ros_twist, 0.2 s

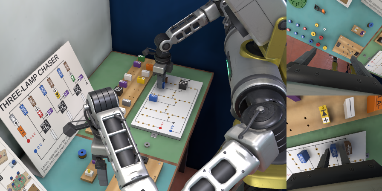R 307 -427 797, 0 0 -100, -25 -97 0, 30. L 408 206 1007, 0 0 -100, 0 -100 0, 110. Base. Camera 256 757 1704, 8 -77 -64, -99 -12 1

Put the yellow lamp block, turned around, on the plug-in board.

right_twist: {linear: {x: -0.001, y: 0.000, z: 0.080}, angular: {x: 0.00, y: 0.00, z: 0.00}}
right_gripper: {position: 0.030}
left_twist: {linear: {x: 0.000, y: 0.000, z: 0.000}, angular: {x: 0.00, y: 0.00, z: 0.00}}
left_gripper: {position: 0.110}
cmd_vel: {linear: {x: 0.000, y: 0.000}, angular: {z: 0.00}}
